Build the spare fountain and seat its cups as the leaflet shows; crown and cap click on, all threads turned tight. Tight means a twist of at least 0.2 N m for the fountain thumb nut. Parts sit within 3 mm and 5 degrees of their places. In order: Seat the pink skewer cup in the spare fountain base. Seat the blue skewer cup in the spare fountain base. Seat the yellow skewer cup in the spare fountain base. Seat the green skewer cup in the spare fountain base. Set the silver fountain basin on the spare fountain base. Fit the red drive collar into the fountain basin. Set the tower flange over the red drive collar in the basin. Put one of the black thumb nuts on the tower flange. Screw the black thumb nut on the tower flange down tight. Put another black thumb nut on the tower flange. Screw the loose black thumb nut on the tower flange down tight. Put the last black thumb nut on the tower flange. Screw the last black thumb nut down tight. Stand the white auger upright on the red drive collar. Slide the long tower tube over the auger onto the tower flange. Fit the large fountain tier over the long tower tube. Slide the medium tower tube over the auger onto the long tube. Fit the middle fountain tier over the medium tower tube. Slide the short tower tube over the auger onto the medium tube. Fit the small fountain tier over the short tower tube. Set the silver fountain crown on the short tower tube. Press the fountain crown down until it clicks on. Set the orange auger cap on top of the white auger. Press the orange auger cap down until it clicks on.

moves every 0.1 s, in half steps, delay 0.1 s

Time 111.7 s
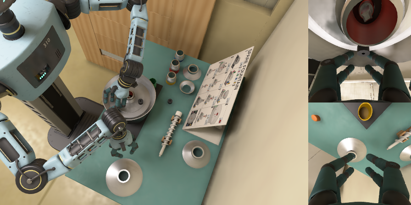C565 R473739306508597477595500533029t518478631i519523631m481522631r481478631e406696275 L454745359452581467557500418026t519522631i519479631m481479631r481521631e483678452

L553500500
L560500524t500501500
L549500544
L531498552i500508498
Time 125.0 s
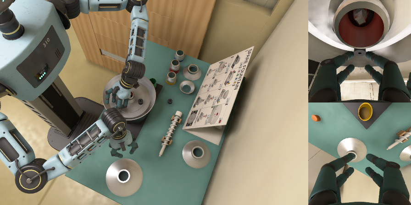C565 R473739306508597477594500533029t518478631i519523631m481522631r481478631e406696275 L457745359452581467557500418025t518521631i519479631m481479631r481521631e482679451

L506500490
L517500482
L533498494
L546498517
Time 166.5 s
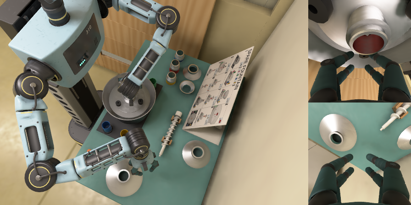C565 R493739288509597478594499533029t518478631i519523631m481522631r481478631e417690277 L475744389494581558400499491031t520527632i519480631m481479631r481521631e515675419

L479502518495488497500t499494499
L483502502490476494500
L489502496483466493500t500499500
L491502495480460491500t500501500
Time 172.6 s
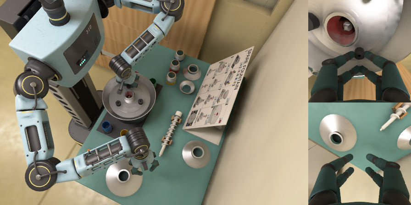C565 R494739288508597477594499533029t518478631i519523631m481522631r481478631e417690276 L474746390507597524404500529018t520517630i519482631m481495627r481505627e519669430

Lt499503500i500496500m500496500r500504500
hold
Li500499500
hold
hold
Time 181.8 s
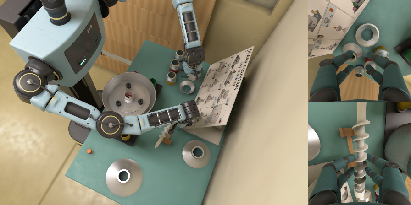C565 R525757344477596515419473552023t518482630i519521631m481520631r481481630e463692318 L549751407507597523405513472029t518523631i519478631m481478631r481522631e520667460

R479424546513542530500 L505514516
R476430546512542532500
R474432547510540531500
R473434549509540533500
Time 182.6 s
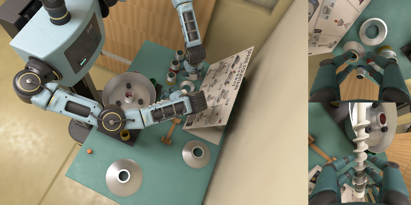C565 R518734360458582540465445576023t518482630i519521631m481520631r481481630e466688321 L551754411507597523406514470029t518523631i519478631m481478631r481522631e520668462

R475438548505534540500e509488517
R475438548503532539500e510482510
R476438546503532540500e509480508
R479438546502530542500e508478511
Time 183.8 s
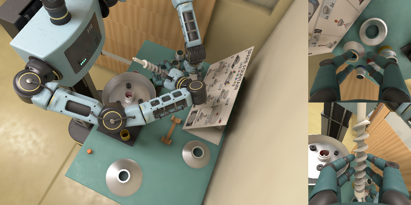C565 R506706380440542568546450573023t518482630i519521631m481520631r481481630e466687322 L551754411507597523406514470029t518523631i519478631m481478631r481522631e520669462

R427488482498516549500
R421496476498514549500t500518493i500469484m500469484
R419502473497512551500e440552443
R417508472498510552500e435548445
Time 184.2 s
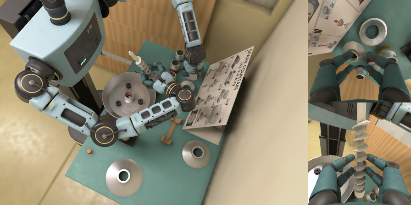C565 R495704378437527573565466568023t518482630i519521631m481520631r481481630e459696313 L551754411507597523406514470029t518523631i519478631m481478631r481522631e520669462

R418514470498510552500
R412528469497508551500
R410544468496506548500
R428554473497502537500
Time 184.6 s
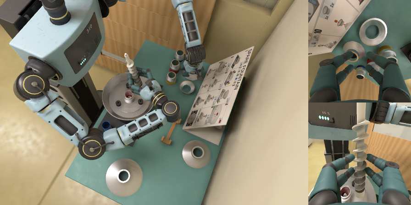C565 R482706374437510577576488564023t518482630i519521630m481520631r481481630e447704304 L551754411507597523406514470029t518523631i519478631m481478631r481522631e520668462

R454556483500500525500
R477544492
R489530499501500507500
hold
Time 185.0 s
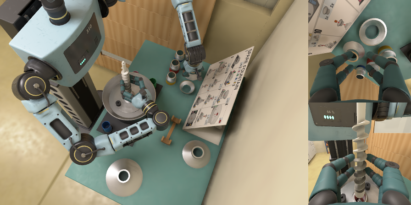C565 R474714371436501577577499564023t518482630i519521630m481520631r481481630e438710300 L550754411507597523406514470029t518523631i519478631m481478631r481522631e520668462

R496506500
hold
hold
hold
hold
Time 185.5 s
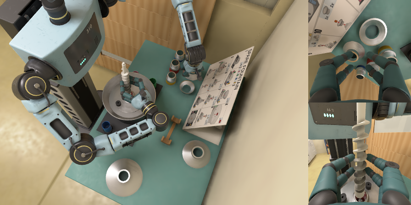C565 R474716371436500577577500564023t518482630i519521630m481520631r481481630e438710300 L550754411507597523406514470029t518523631i519478631m481478631r481522631e520668462

hold
hold
R500500500
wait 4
R496512500502502497500
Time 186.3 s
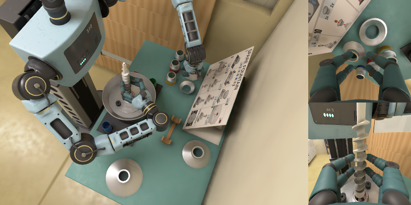C565 R474716371436500577577500564023t518482630i519521630m481520631r481481630e438710301 L550754411507597523406514470029t518523631i519478631m481478631r481522631e520668462

R496526500503504495500
R497534501
R497530501
R497522501
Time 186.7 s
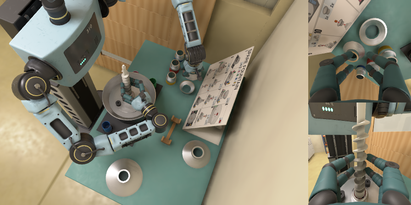C565 R474720371438500578578498562023t518482630i519521630m481520631r481481630e437711301 L550754411507597523406514470029t518523631i519478631m481478631r481522631e520668462

R498514499
hold
hold
R497500501
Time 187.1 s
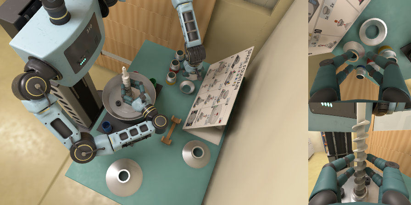C565 R474722371438500578578498562023t518482630i519521630m481520631r481481630e437712302 L550754411507597523406514470029t518523631i519478631m481478631r481522631e520668462

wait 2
R496504500
R496512500500502500500
R496520500
R497524498
R497522498
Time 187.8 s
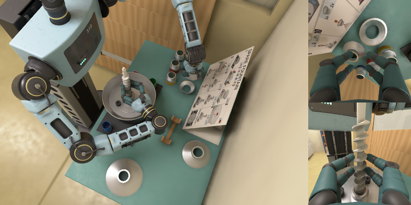C565 R474724371438500579579498562023t518482630i519521630m481520631r481481630e436713302 L550754411507597523406514470029t518523631i519478631m481478631r481522631e520668462

R497518501
R497510501
R497504501
hold
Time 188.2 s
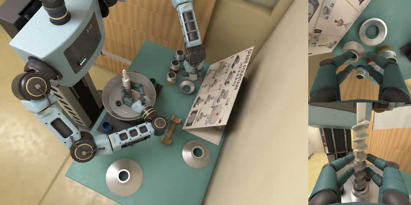C565 R474727371438500579579498562023t518482630i519521630m481520631r481481630e436713303 L550754411507597523406514470029t518523631i519478631m481478631r481522631e520668462

hold
Rt500509498i500483494m500483494r500515495
Rt499500500i500501500m500499500r500499500
Rt500498500i500502500m500502500r500498500
Rt500496500i500504500m500504500r500496500
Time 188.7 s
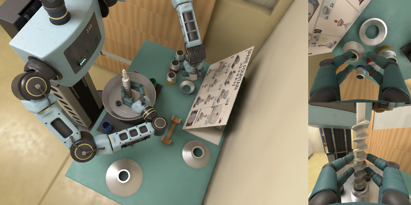C565 R474727371438500579579498562026t518480631i519522631m481521631r481479631e436713303 L550754411507597523406514470029t518523631i519478631m481478631r481522631e520668462

Rt500491500i500508500m500508500r500492500
Rt501490500i500508500m500509500r500491500
Rt500493500i500505500m500506500r500494500
hold
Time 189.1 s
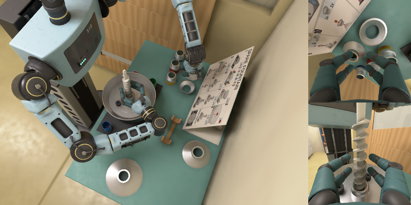C565 R474727371438500579579498562042t518471631i519529631m481529631r481472631e436713303 L550754411507597523406514470029t518523631i519478631m481478631r481522631e520668462

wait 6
R514500480 L489494508506506501500t500512500i500488500m500487500r500512500
R531496458 L480490516513512501500t500515500i500485500m500485500r500515500
R546482430497500498500 L470486525520522502500
R543468412494500494500e531458478 L465486529527528501500
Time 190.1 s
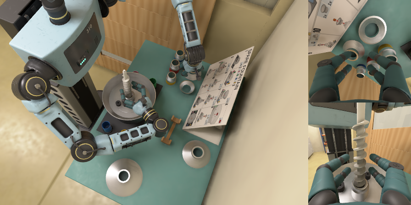C565 R476727368438500579579498562044t518470631i519530631m481530631r481470631e438713303 L549753412507596526405515473045t518531631i519470631m481470631r481530631e520668462

R500458406485500487500 L463486530532530504500
R450458410476500482500 L460486530536530506500
R404472421470500476500 L458486529537530507500m500499500
R383492427468500475500 L458486529536530509500
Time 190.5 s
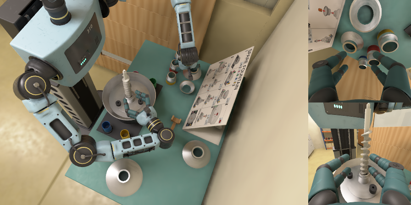C565 R479722354439509579579498561044t518470631i519530631m481530631r481470631e437706296 L544751417511591539402516491058t518538631i519463631m481463631r481537631e520666461

R383520427466500474500 L460488530535530511500
R394544420466498474500 L461492533535530511500
R414566413465498473500 L461498533537528512500
R428580407465498473500 L461506533536526513500
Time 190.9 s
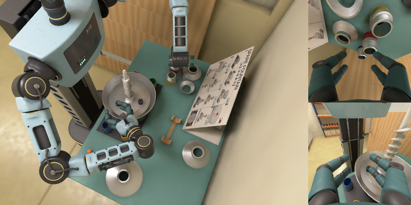C565 R461724341443533575579498561044t518470631i519530631m481530631r481470631e418701282 L538749422515583555401510511058t518538631i519463631m481463631r481537631e521666458

R442588403465498473500e426458472 L469518526528520511500
R452592402465498473500e438460479 L479526518518512508500
R460594404465498476500 L488526509510506503500
R466594410469498478500 L494520506505504503500
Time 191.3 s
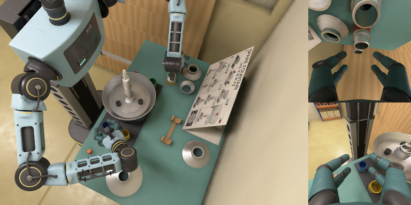C565 R451738325450555567579497562044t518470631i519530631m481530631r481470631e404694277 L532751427518573566403501525058t518538631i519463631m481463631r481537631e521667454

R474578424475498484500 L498510503502502501500
R481558444482498487500
R491534467
hold
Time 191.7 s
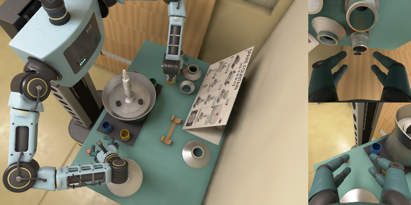C565 R446752312456569558578498562044t518470631i519530631m481530631r481470631e398691276 L532754427518572567403500526058t518538631i519463631m481463631r481537631e521669452

hold
hold
hold
hold
hold
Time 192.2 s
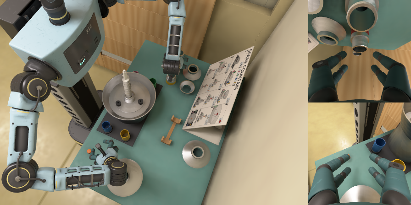C565 R446754310456570556578498563044t518470631i519530631m481530631r481470631e398691276 L532754427518572567403500526058t518538631i519463631m481463631r481537631e521669452

R498498503
R500498504 L500500504
hold
hold
L499500502
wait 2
L497518501
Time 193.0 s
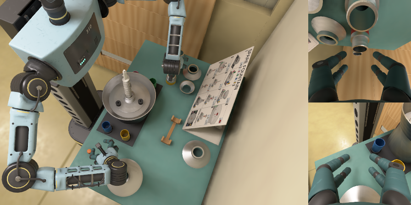C565 R446754310456570556578499563044t518470631i519530631m481530631r481470631e398691276 L532754427518572567403500526058t518538631i519463631m481463631r481537631e521669452

L497538501
L496558503
L499566502
L498570503
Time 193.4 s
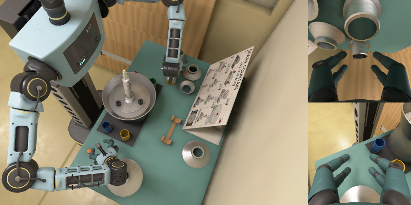C565 R446754310456570556578498563044t518470631i519530631m481530631r481470631e398691276 L532760427518572567403500526058t518538631i519463631m481463631r481537631e521672451

L499570502
L499558502
L499542502
L499524502
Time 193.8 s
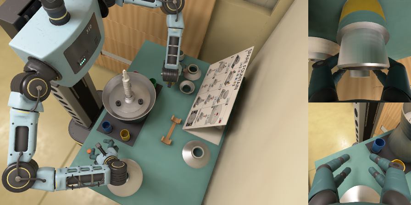C565 R446754310456570556578498563044t518470631i519530631m481530631r481470631e398691276 L532771427518572568403499526058t518538631i519463631m481463631r481537631e520679447

hold
hold
Lt500495500i500505500m500505500r500495500
hold
Lt500495500i500505500m500505500r500495500
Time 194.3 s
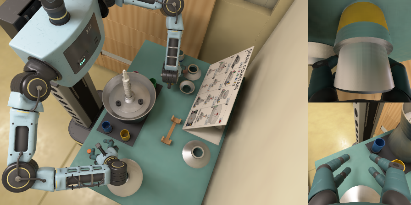C565 R446754310456570556578498563044t518470631i519530631m481530631r481470631e398691276 L532773427518572567403500526057t518537631i519463631m481463631r481537631e520681446

Lt500495500i500505500m500505500r500495500
Lt500495500i500505500m500505500r500495500
Lt500495500i500505500m500505500r500495500
Lt500499500i500501500m500501500r500499500
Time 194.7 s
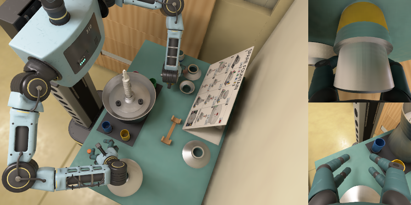C565 R446754310456570556578498563044t518470631i519530631m481530631r481470631e398691276 L532773427518572567403500526045t518530631i519469631m481469631r481531631e520681446

Lt500492498i500513497m500513497r500487497
Lt500484495i500526492m500526492r500475492
Lt500478492i500534487m500534487r500467487
Lt500479494r500468488
Li500532488m500532488
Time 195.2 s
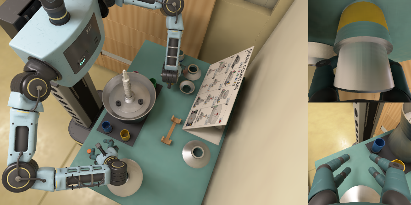C565 R446754310456570556578498563044t518470631i519530631m481530631r481470631e398691276 L532773427518572567403500526041t518528630i519471631m481471631r481528631e520681446

hold
hold
R506498494498500492500t501488500i500512500m500512500r500487500 L495476502500498500500
R511498488497498485500 L488448500500494500500
R518498480496496475500r500489500 L468416500500484500500
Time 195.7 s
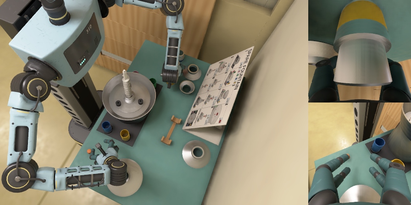C565 R447754310458572556578497563054t518464631i519534631m481534631r481466631e398690276 L532772427517572567403500525040t518528630i519471631m481471631r481528630e520680446

R520498477494492467500t500496500i500505500 L445398499500476500500
R521496475492492461500 L427394500500466500500
R521496480491490458500 L416398499500458500500
R519496479491490458500 L410404500502452501500
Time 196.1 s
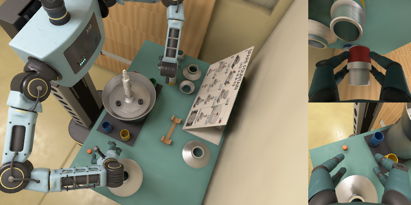C565 R450754306469580552574485566068t519458631i519542631m481541631r481458631e395688275 L523756427508573568401500512040t518528630i519471631m481471631r481528630e521673451

R519498479490490457500 L408408501502450501500e499468527
R518498480489488459500 L406412500503450502500e499466522
R518498480488488461500e479478500 L404412499502450501500e497454517
R520498481486488460500e473466499 L404412494502450501500e495452513
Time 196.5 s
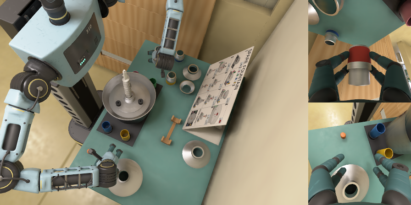C565 R454754302486588545564473572068t519458631i519542631m481542631r481458631e390682274 L508741427490573568401500485040t518528630i519471631m481471631r481528630e521667457

R518500480485488462500 L406410488502450501500
R518498480483488461500 L411408480503450502500
R518498480482488462500 L417404472503450502500
R518500480482488462500 L425402462501448503500
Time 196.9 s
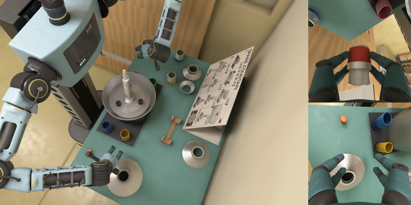C565 R458755298503593537552467579068t519458631i519542631m481542631r481458631e385677274 L492726424472573563409500459040t518528630i519471631m481471631r481528630e520660460

R518500480481486464500 L432402453501448503500
R518502480479486463500 L443402443501450503500
R518502480478488465500 L452402434501450503500e495458481
R518502480477488464500 L463404424501450503500
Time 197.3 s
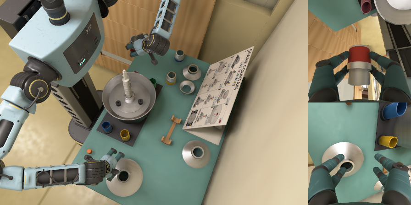C565 R462755294520594528539466586068t519458631i519542631m481542631r481458631e382672275 L482711416456573552423500436040t518528630i519471631m481471631r481528630e519655461

R518502480476488466500 L468406418501450503500
R519502483475488467500 L478410412501450503500
R520504481475488467500 L486412407501450503500
R519506483472488468500 L492414404499450502500
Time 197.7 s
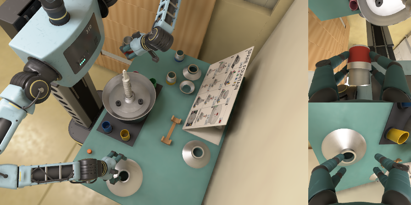C565 R465756291536592517527472592068t519458631i519542631m481542631r481458631e379668275 L477696402443573539444500417040t518528630i519471631m481471631r481528630e518648457

R517506482472488468500 L494416400499450502500e491462463
R517506482471488470500 L494420396499452502500e490464453
R516508484470488472500 L495430394500456500500e492474445
R519516483468490471500 L495470403500464500500
